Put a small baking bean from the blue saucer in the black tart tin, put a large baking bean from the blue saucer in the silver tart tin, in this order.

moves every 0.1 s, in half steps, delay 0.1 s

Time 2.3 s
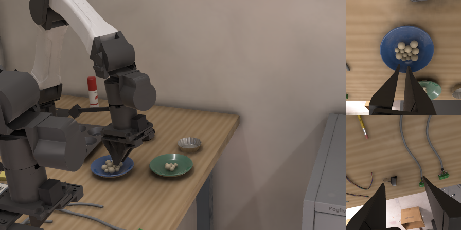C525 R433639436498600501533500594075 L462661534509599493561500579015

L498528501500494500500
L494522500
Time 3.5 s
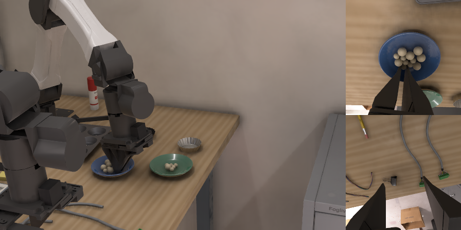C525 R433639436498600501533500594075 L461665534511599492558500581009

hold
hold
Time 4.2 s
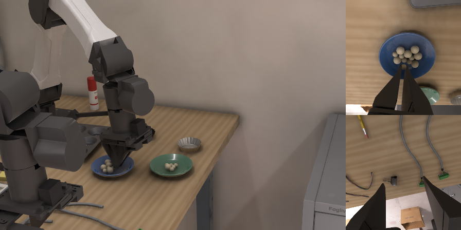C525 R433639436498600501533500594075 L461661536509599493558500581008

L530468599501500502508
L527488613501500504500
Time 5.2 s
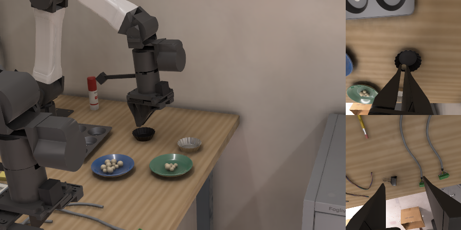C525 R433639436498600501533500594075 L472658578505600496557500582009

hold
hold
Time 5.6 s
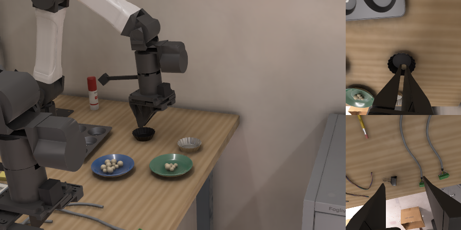C525 R433639436498600501533500594075 L473660581505600497557500582009

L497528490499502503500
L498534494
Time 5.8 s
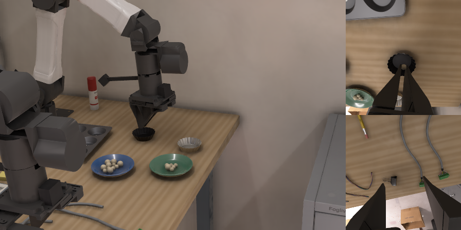C525 R433639436498600501533500594075 L473661580505600496558500582009

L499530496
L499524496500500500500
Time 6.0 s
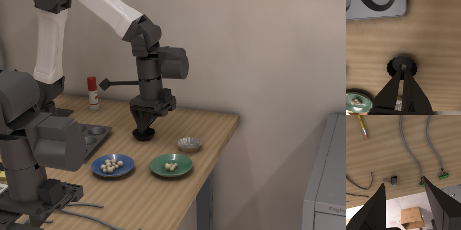C525 R433639436498600501533500594075 L473664580504600496558501582009

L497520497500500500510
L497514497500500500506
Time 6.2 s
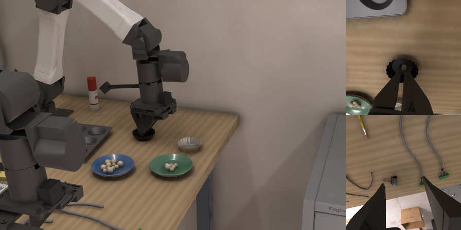C525 R433639436498600501533500594075 L473666580505600496558500582009

hold
hold
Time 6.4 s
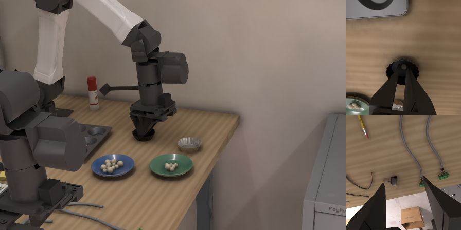C525 R433639436498600501533500594075 L473666580505600496558500582015

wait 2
L500482500500488500504
L503458495499474498500
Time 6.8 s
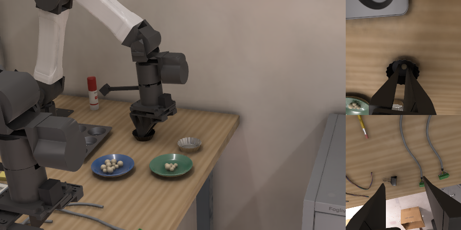C525 R433639436498600501533500594075 L473666579505600496558500582015

L496440468499462496500
L489436440498454494500
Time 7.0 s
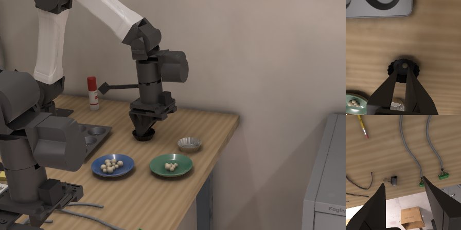C525 R433639436498600501533500594075 L473664579505600497552501586019

L480454414499448496500
L473474397501446496500
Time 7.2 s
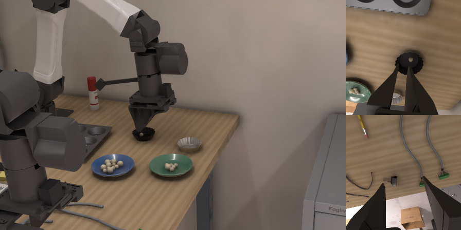C525 R433639436498600501533500594075 L472658575506600497539500592019

L468490389501446496500
L464498390501446497500
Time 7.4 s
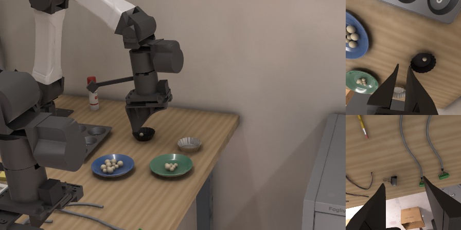C525 R433639436498600501533500594075 L470655565508600498522500597019

L466506402501446497500
L469510420501448497500
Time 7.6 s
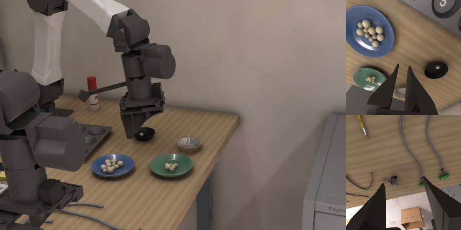C525 R433639436498600501533500594075 L466655555509600499505500600019

L478512440501456497500
L487512454501468497500
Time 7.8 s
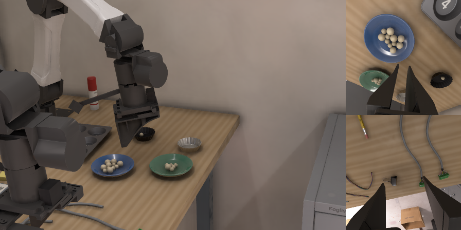C525 R433639436498600501533500594075 L463656547510599501488500599019

L493510473501482497500
hold
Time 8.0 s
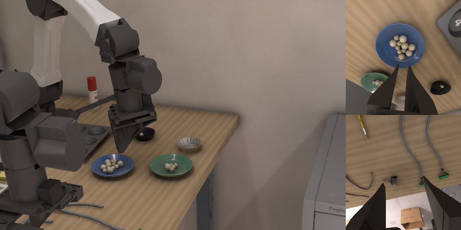C525 R433639436498600501533500594075 L462657542511599502476500597019

hold
hold
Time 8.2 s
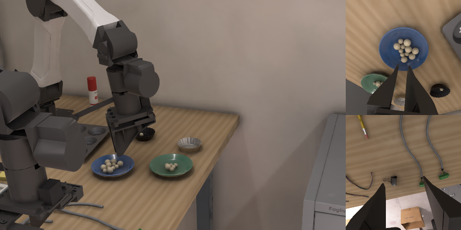C525 R433639436498600501533500594075 L461657541511599503473500596019

L503512503502502499500
L505524509503506501500
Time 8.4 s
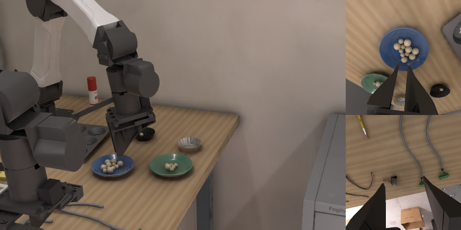C525 R433639436498600501533500594075 L462657541511599503473500596019

L499532504503510501500
L497532503503510501500
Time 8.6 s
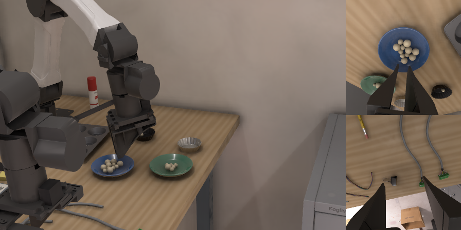C525 R433639436498600501533500594075 L462659541511599503475500597019

L499528503
L501526504
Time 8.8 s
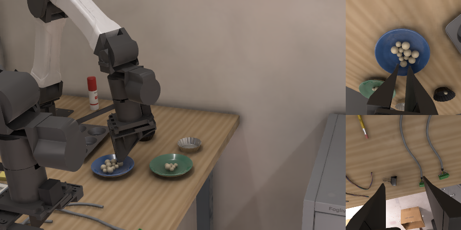C525 R433639436498600501533500594075 L461662541511599503478500598019

L503522503
L500518500
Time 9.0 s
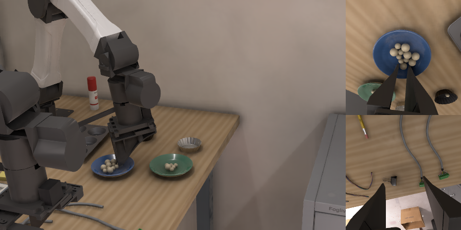C525 R433639436498600501533500594075 L462664541511599503478500598019

hold
hold
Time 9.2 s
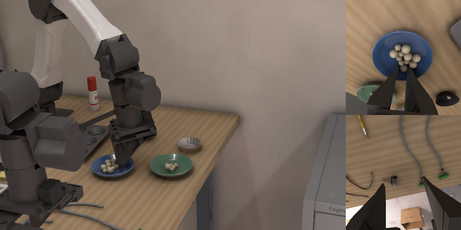C525 R433639436498600501533500594075 L462665541511599503479500598019

hold
L499506504502500499497
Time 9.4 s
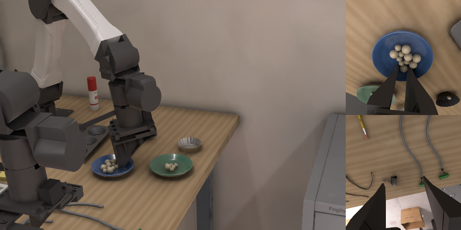C525 R433639436498600501533500594075 L462665541511599503478500598019

hold
L501504504503500501497
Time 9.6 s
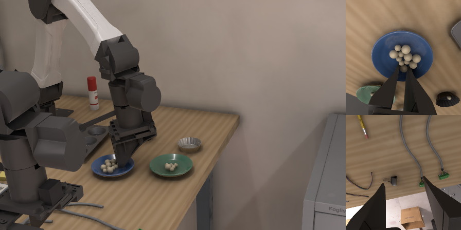C525 R433639436498600501533500594075 L462665541511599503479499598016

hold
L500504500500500500497
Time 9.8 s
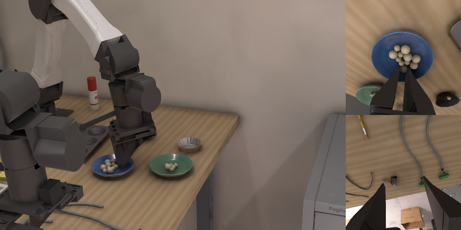C525 R433639436498600501533500594075 L462665541511599503478499598013

L501504502500500500500
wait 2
L503486501500500500500
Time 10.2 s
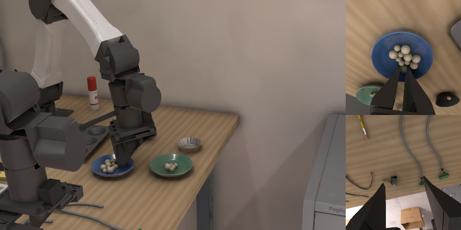C525 R433639436498600501533500594075 L462665541511599503478499598013

L508470506498498501500
L523452513499498503500
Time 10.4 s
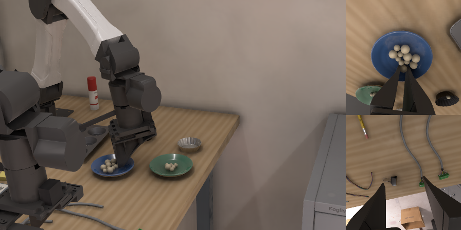C525 R433639436498600501533500594075 L462664542510599504478499598013

L541444522
L569450532498500501500
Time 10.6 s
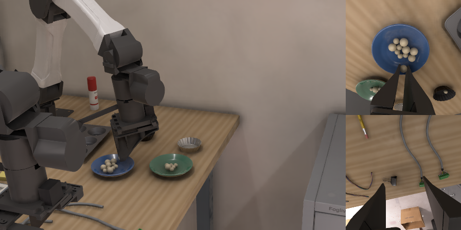C525 R433639436498600501533500594075 L464660543509600504478498597013

L588466545499500503500
L602484553499500504500
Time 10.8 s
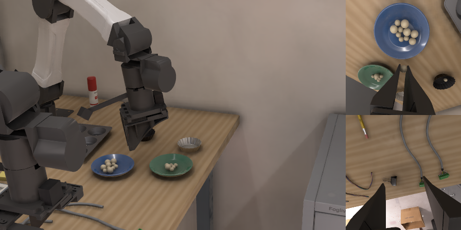C525 R433639436498600501533500594075 L471656546510599503478499597013

L602498555499500504500
L596506555497500505500
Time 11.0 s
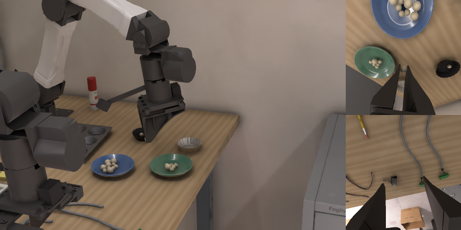C525 R433639436498600501533500594075 L481654551509600503477499597013

L586508552
L576512547499500504500
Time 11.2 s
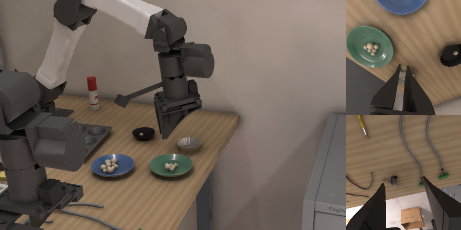C525 R433639436498600501533500594075 L489655556507600502477499597013

L564516540499500504500
L549522528
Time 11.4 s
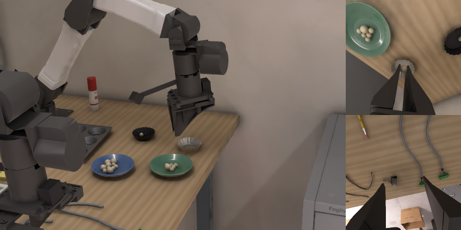C525 R433639436498600501533500594075 L496656560507600502477499597013

L535524518
L520518508
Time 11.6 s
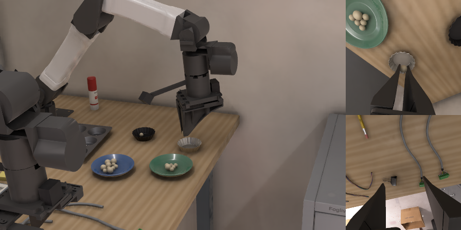C525 R433639436498600501533500594075 L501658563506600502477499597013

L509510503
hold
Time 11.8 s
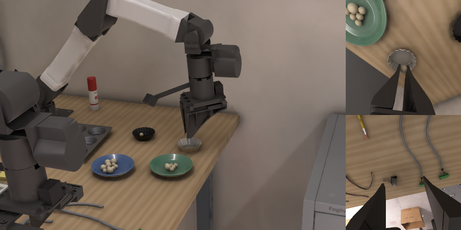C525 R433639436498600501533500594075 L502659564505600502477499597013

hold
L496516493
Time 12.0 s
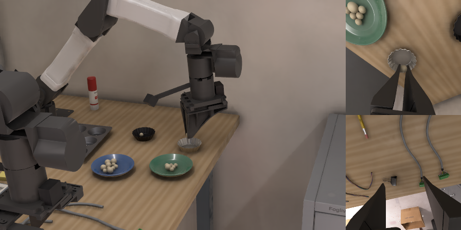C525 R433639436498600501533500594075 L502659564506600502477499597013

L492530488499502503500
L491538492
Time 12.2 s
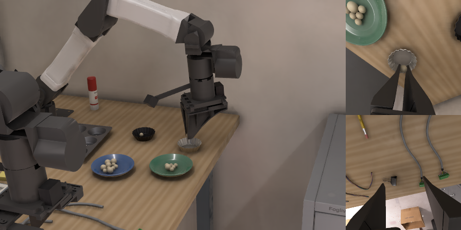C525 R433639436498600501533500594075 L502661563506600502478499597013

L494534494
L496528495
